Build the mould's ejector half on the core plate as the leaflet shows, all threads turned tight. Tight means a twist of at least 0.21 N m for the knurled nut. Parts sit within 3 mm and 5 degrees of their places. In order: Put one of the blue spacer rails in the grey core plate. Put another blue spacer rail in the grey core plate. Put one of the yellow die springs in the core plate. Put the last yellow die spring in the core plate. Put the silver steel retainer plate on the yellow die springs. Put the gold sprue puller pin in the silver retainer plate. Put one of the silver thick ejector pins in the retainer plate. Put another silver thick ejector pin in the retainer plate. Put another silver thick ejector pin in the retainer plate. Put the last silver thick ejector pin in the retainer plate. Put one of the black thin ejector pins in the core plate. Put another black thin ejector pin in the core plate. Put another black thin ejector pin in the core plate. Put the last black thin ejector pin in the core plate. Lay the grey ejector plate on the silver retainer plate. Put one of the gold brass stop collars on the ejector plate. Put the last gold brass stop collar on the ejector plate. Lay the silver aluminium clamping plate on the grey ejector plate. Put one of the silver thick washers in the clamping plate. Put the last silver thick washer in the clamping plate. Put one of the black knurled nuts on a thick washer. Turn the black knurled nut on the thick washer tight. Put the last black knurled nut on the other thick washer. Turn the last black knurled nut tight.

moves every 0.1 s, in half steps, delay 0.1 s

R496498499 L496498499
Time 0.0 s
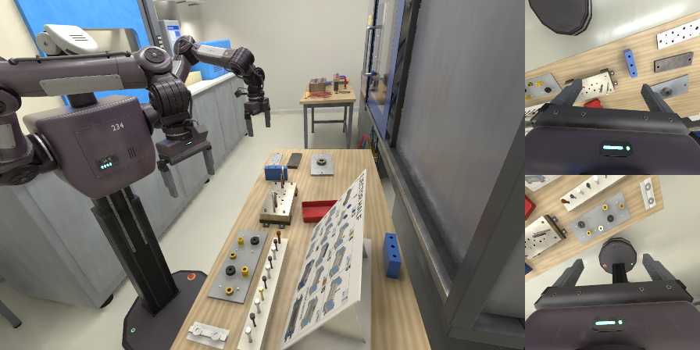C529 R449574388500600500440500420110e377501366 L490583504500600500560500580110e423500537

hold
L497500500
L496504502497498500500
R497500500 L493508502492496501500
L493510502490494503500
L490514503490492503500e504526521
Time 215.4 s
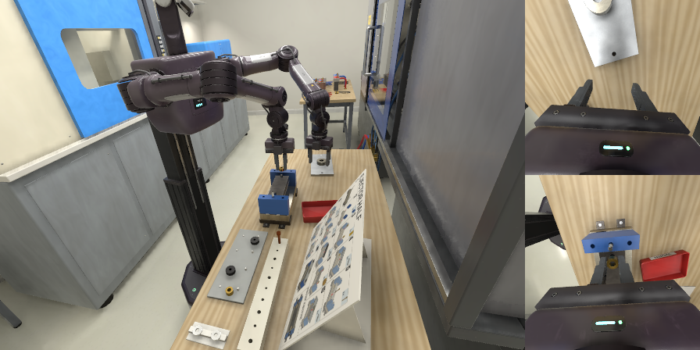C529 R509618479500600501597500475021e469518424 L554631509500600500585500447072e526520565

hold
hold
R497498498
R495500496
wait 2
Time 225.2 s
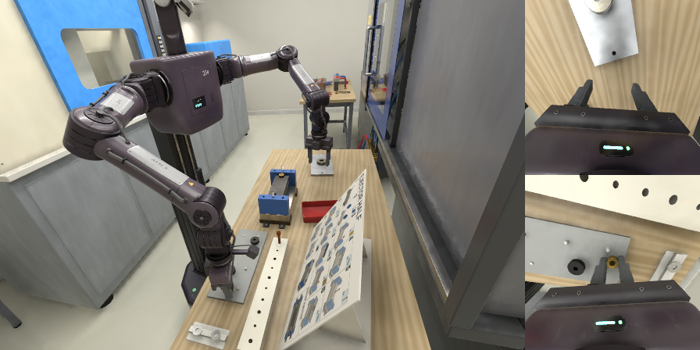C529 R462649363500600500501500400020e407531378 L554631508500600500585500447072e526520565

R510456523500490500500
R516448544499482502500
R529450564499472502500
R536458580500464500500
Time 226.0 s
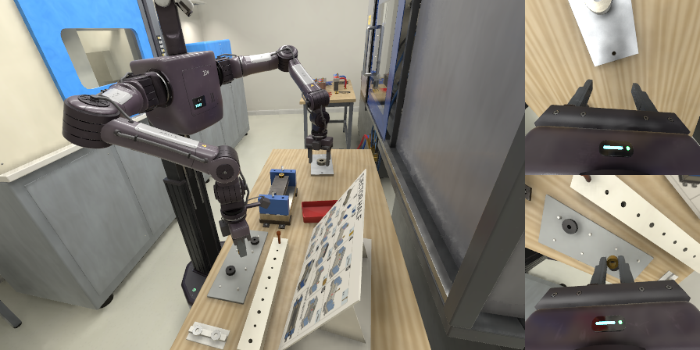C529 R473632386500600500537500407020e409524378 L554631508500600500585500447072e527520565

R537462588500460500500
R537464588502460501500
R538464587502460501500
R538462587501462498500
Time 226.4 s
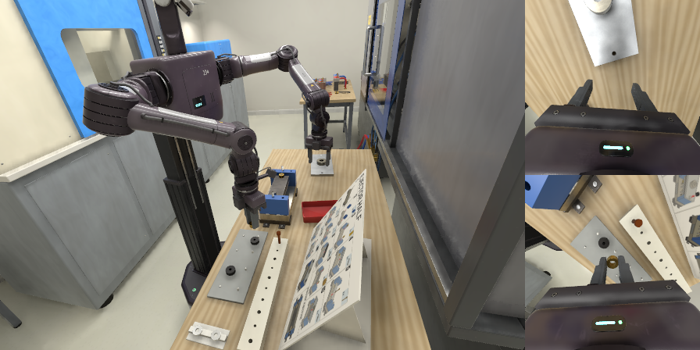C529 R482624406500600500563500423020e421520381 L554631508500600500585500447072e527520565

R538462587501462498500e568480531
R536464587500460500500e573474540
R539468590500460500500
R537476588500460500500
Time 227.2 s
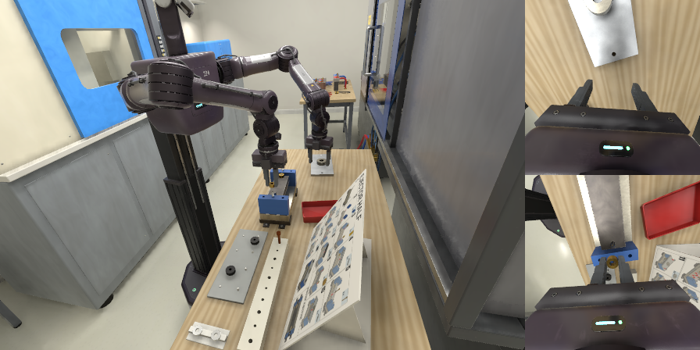C529 R499613443500600500596500471020e449514397 L554631509500600500585500447072e526520565

R499522507
R497514500
R497506498
hold
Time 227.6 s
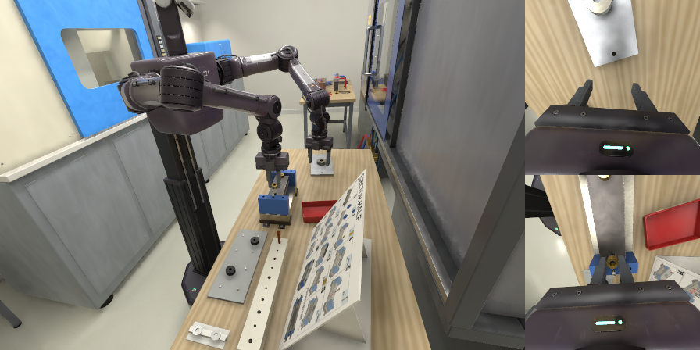C529 R500618446500600500597500475020e452517399 L554631508500600500585500447072e526520565

hold
R497498500
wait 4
R496498499
R495500496
hold
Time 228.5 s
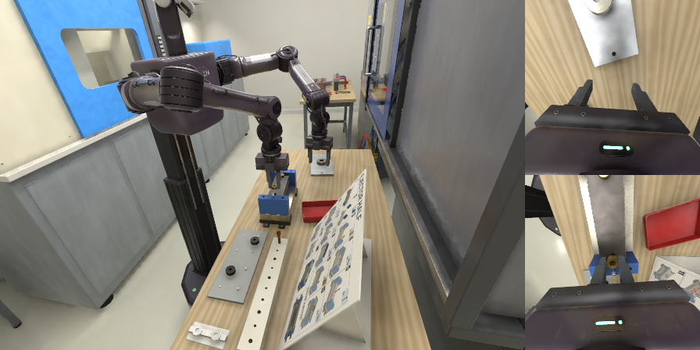C529 R500618446500600500597500475020e452517399 L554631508500600500585500447072e526520565

hold
R497498500
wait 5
R496510499
R496520499500500497500
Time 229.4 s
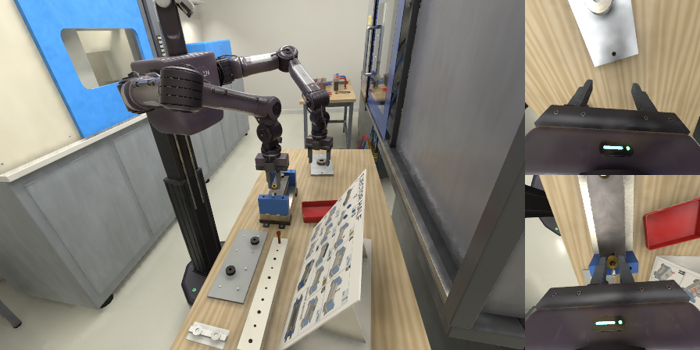C529 R500618445500600500597500475020e452517399 L554631508500600500585500447072e526520565

R497518500
R498510499
R498506499
R497506500
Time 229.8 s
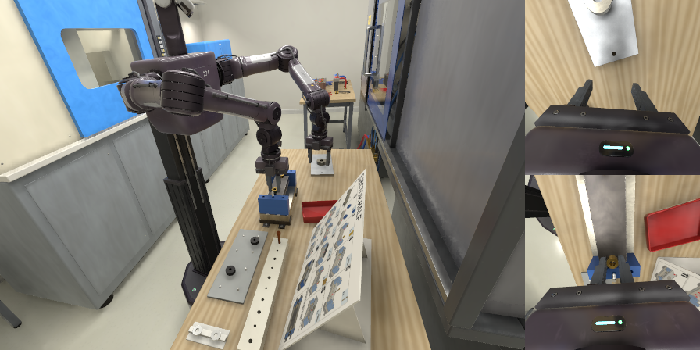C529 R500622445501600500597499475020e452519399 L554631508500600500585500447072e526520565

R496506499
R496506499
hold
hold
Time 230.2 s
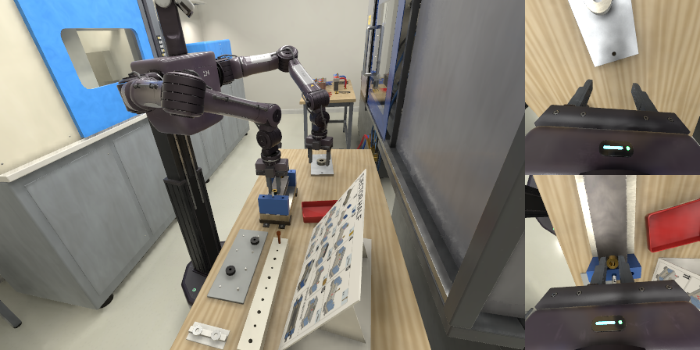C529 R500623445501600500597499475020e452520399 L554631508500600500585500447072e526520565

hold
R497504500
R497508500e508500509
R497508500
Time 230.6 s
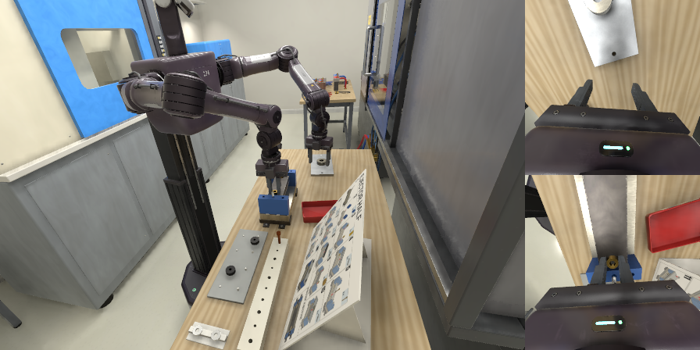C529 R500625445501600500597499475020e452521399 L554631508500600500585500447072e526520565

R497506500
hold
hold
R497498500
hold
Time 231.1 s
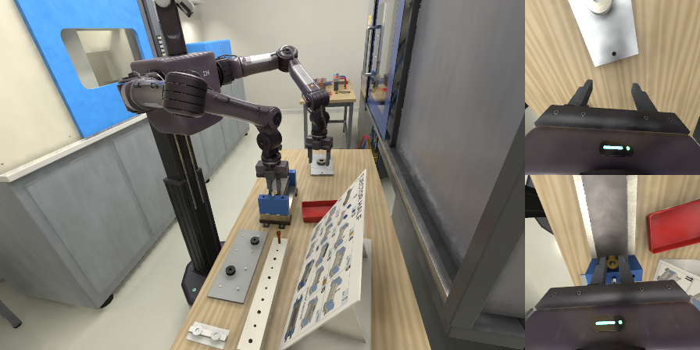C529 R500625445501600500597499475020e453520400 L554631508500600500585500447072e526520565

hold
hold
R497498500500500500513 L497498500500500500494
hold
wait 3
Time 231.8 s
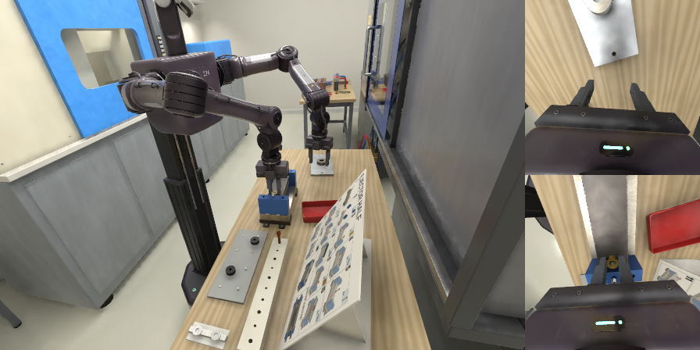C529 R500625445500600500597500475020e453520400 L554631508499600500585500447066e526520565

hold
R497494498 L498498503500504500500
R497484498 L500498510500512500500
R494468498 L504498524500522500500e498508519
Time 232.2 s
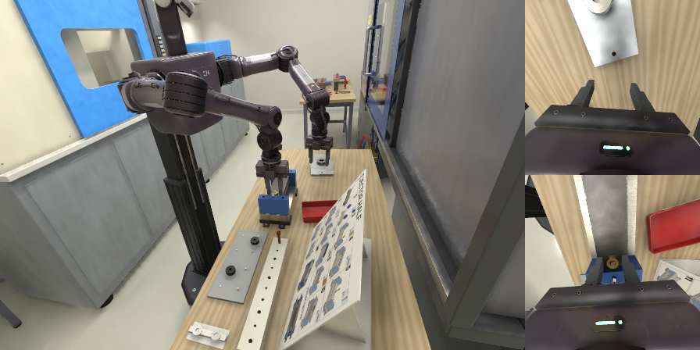C529 R500625445500600500597500475033e453520400 L554631509499600500584500446066e526520565

R485450490 L509496540500538500500e495508529
R471446479 L513496554501552498500e493506535
R451464461 L516496556500560497500e490504538
R437488447 L514498560500562500500e489508540
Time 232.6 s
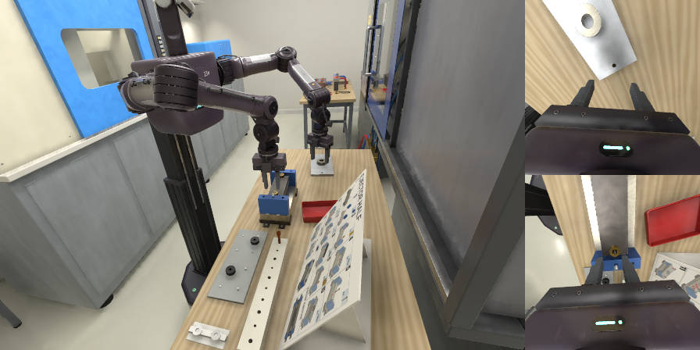C529 R497616443501600500597499475033e448515396 L557631517500600500566500425066e525521572

R429514441 L517496559500562500500e488508534
R431532442 L517496559500562500500e489500530
R439542449 L518498561500564500500e489504527
R450540457499498502500 L517502559501560498500e489508527
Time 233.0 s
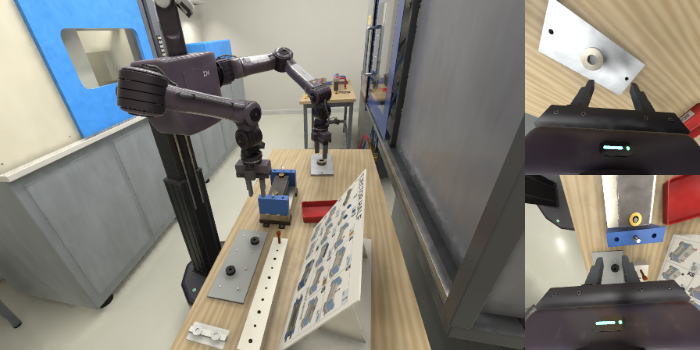C529 R483618431501600500597499475033e433515387 L560631530500600500524500403066e522522581

R462530470 L511508550501550498500e491514521
R477516484 L510516536500536500500e498516509
R488508493 L504526521500520500500e502512494
L502526507500510500500
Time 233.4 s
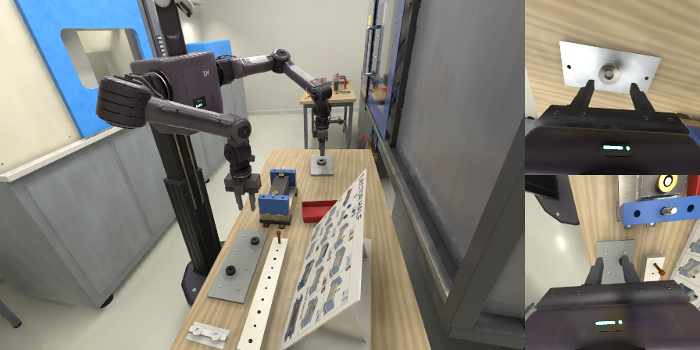C529 R474624424500600500597500476033e426518383 L564633541500600500486500401066e519524587

L499520502
L496512499
hold
hold
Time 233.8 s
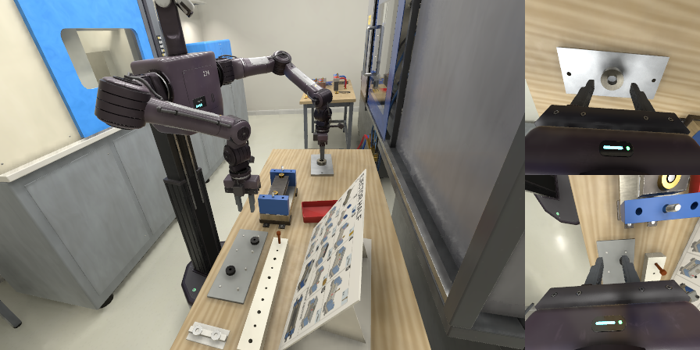C529 R474625424500600500597500476033e425518383 L564638542500600500482500402066e520526585

L497498500
hold
L497502500
L496510499
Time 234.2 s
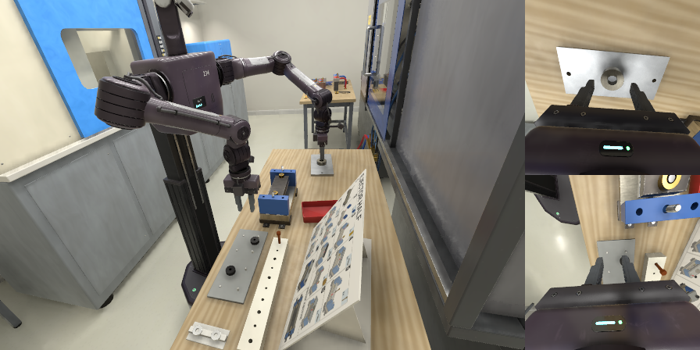C529 R474625424500600500597500476033e425518383 L564638543500600500482500402066e520526585

L494522501
L496534502
L496538502
L497530500
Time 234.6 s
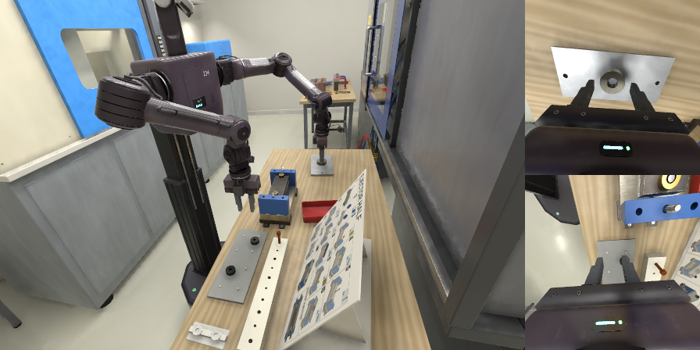C529 R474625424500600500597500476033e425518383 L564643543500600500482500402066e521528584

L497518498
L497508500
L497500500
hold
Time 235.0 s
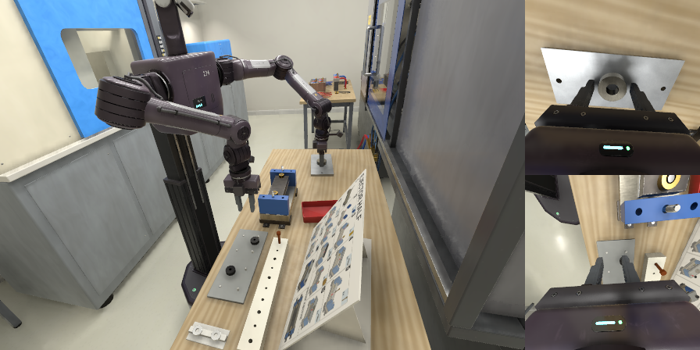C529 R474625424500600500597500476033e425518383 L564648543500600500482500402066e521531582

hold
L497498500498498499460
L497498500498498499460
L497498500500500500460
hold
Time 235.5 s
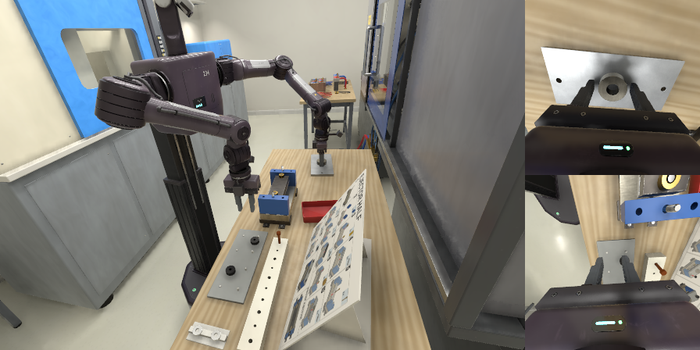C529 R474625424500600500597500476033e425518383 L564648543500600500483500402066e521531583

L498498499500500500460
L497498500501500498490
L497498500501500498490
L497498500500500500490
hold
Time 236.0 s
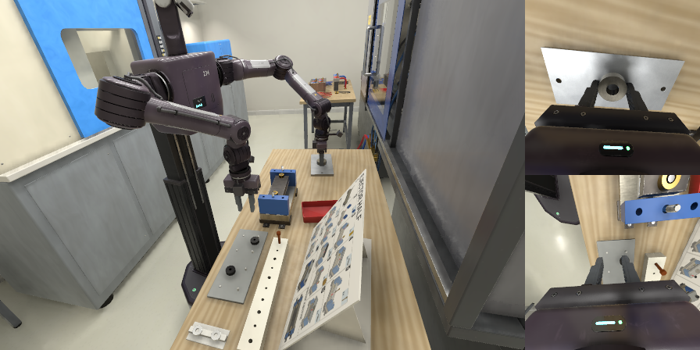C529 R474625424500600500597500476033e425518383 L564648543500600500482500402049e521531583

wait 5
L497488500
L497476498
L495458491
L485446483
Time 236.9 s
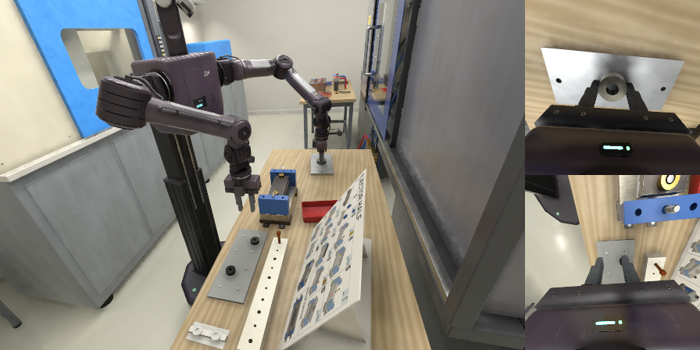C529 R475625424500600500597500476033e425518383 L564646543500600500482500402049e521530583

L473434473
L465430464500502500500
L458438454
L451446449500502500500e503478492
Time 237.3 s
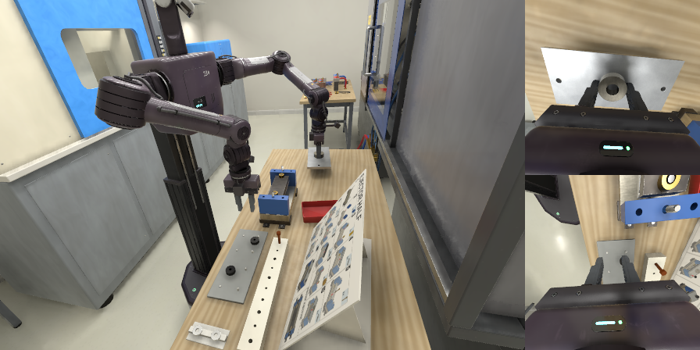C529 R474625424500600500597500476033e425518383 L558633536500600500482500402049e519525587

L451446446
L451446446500502500500
L450446447
L450446447500502500500
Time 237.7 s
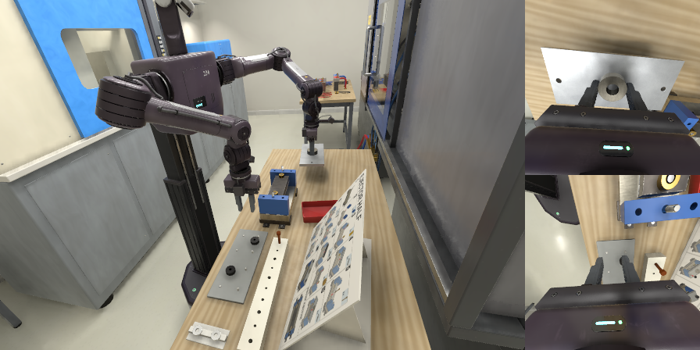C529 R474625424500600500597500476033e425518383 L548623525500600500481500402049e520521586

L450448447
L450450447498502499500
L447454445e513482462
L445458444500504500500e515476453
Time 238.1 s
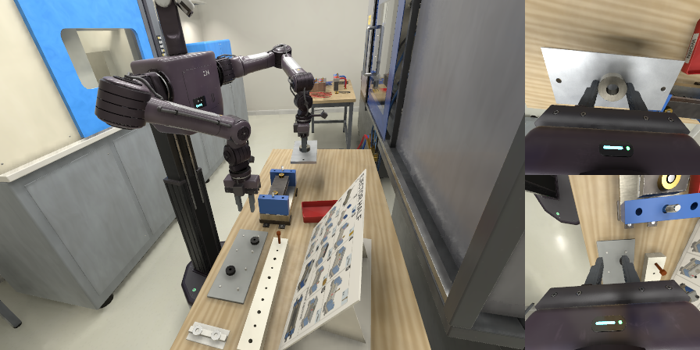C529 R474625424500600500597500476033e425518383 L537613513501600500480500402049e521518582

L445466441e515468443
L443474440e513468439
L443476440500502500500e513482436
L442478441e509480433
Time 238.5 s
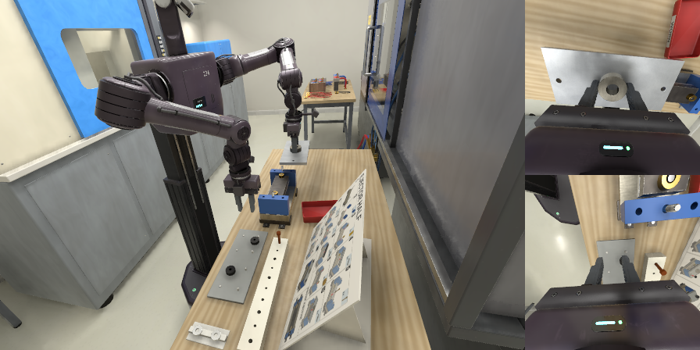C529 R474625424500600500597500476033e425518383 L525607500501600500478500402049e524512570

L443480440497502500500e503470428
L445484444498504499500e501476432
L453492453e502494443
L465500464e502506453
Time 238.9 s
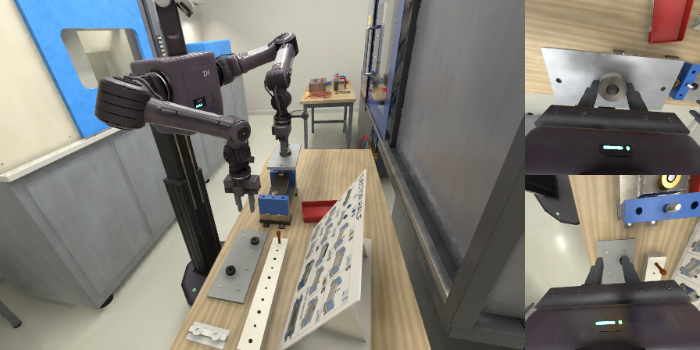C529 R474625424500600500597500476033e425518383 L513604487501600500476500403049e526507555

L479508481e501506470
L489514491
L496510499
L498506503
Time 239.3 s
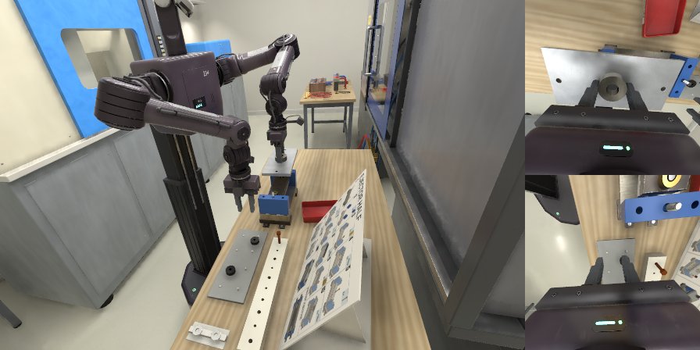C529 R474625423500600500597500476033e425518383 L509608482501600500476500403049e526509548

hold
hold
hold
hold
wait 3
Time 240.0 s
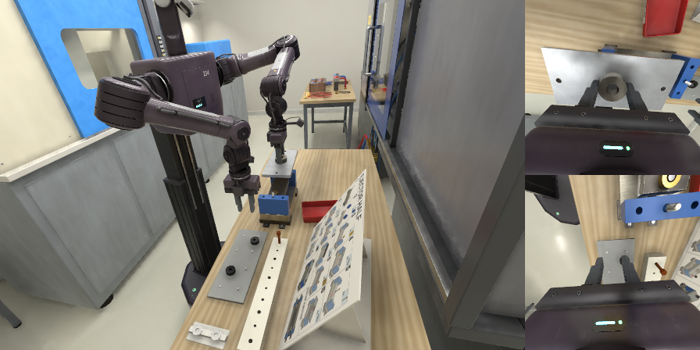C529 R474625423500600500597500476033e425518383 L509609482501600500476500403049e526510548

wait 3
L496496489
L491496473
L485496455
L483498441499500502500
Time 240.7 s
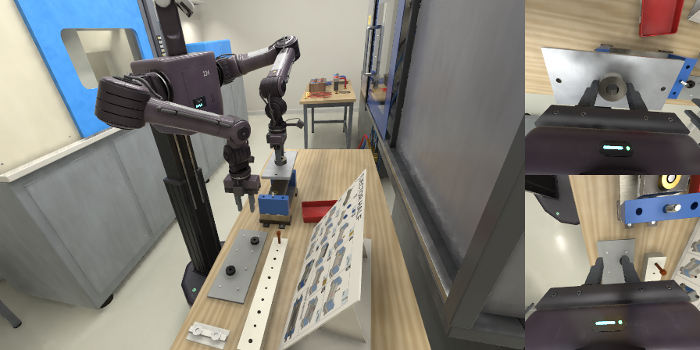C529 R474625424500600500597500476033e425518383 L508609478501600500476500403049e526510544

L481500437
L483500441
L485500458500502500500
L491502475
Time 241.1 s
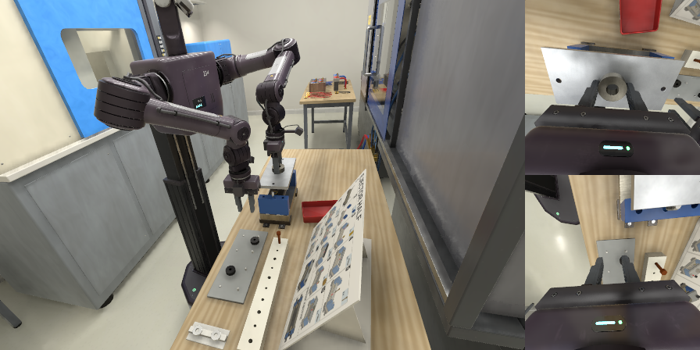C529 R474625423500600500597500476033e425518383 L505611464500600500476500403049e524512531

L496502492
L499502502
L499504504
L499504504
